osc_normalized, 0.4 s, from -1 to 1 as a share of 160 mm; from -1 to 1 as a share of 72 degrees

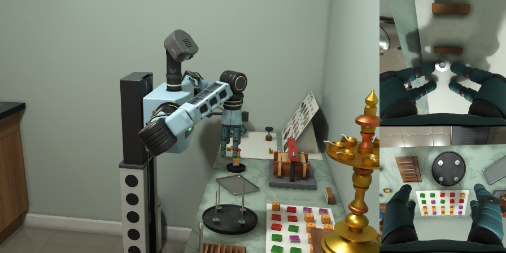R 319 -327 295, 0 0 -100, 0 100 0, 112, tips 19 -66 131, 19 66 131, -19 66 131, -19 -66 131. L 249 660 1, 0 0 -100, 100 3 0, 22, tips 19 19 109, 19 -19 109, -19 -18 109, -19 18 109. Base. Camera 441 -1689 776, -18 94 -29, 98 19 0

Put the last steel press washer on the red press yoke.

[0.000, 0.000, 0.000, 0.000, 0.000, 0.000, -1.00, 0.000, 0.000, 0.000, 0.000, 0.000, 0.000, 0.000, 0.000, 0.000, 0.000, 0.000, 0.000, 0.000, 0.000, 0.000, 0.000, 0.000, 0.000, 0.80, 0.000, -0.038, 0.000, 0.000, 0.030, 0.000, 0.000, 0.027, 0.002, 0.000, -0.033, -0.001, 0.000, 0.000, 0.000]
